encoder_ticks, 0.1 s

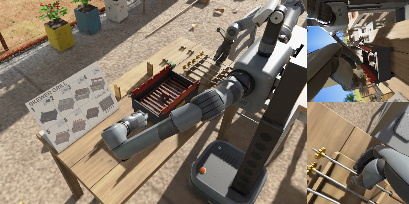R joints -4 106 -29 112 -75 44 -72, 405 -330 43, 19 73 -66, -4 -67 -75, 17, tips 17 30 124, 25 64 125, 6 63 125, -14 64 121. L joints 22 125 -75 83 8 100 -21, 360 523 261, 67 -48 -57, 56 83 -4, 34, tips 17 -22 123, 26 -72 125, 6 -72 125, -13 -40 66. Torso joints 611. Base. Camera -170 1041 1165, 43 -53 -73, -78 -62 -1
2003,3256,1714,3327,1199,2552,1228,17,17,30,124,25,64,125,6,63,125,-14,64,121,2296,3468,1199,2987,2141,3189,1805,34,17,-22,123,26,-72,125,6,-72,125,-13,-40,66,611,0,0,2048

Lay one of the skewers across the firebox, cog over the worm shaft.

2025,3214,1711,3328,1143,2576,1272,17,17,30,124,25,65,125,6,63,125,-14,64,121,2296,3468,1199,2987,2141,3189,1805,34,17,-21,123,26,-72,125,6,-72,124,-13,-40,66,611,0,0,2048
